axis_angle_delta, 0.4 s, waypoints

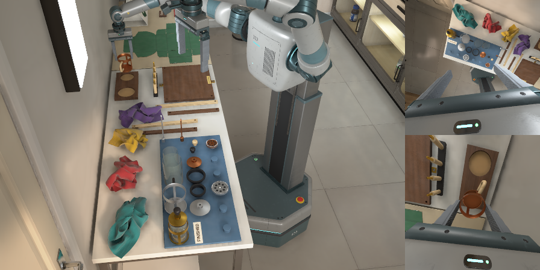R 470 -779 157, -1 1 -100, 91 -41 -1, 77. L 584 141 647, 0 0 -100, 0 -100 0, 128. Base. Camera 1216 1159 1377, -41 -62 -67, -83 56 -1

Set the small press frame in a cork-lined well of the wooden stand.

right position: 0.0 -1.6 -4.7; rotation: -0.16 -0.02 -0.99 4.0; gripper: 6.9
left position: 0.0 0.0 0.0; rotation: -0.95 0.31 -0.04 0.1
base: 0.0 0.0 0.0
